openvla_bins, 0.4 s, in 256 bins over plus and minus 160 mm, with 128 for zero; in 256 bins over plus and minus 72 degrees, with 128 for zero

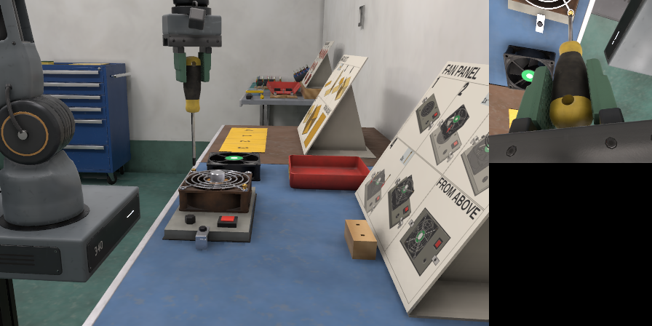R -95 -161 821, -2 96 26, -93 8 -36, 31. Base. Camera 288, 1 -97 -25

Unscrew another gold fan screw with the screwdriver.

128 130 128 128 129 128 59 128 128 128
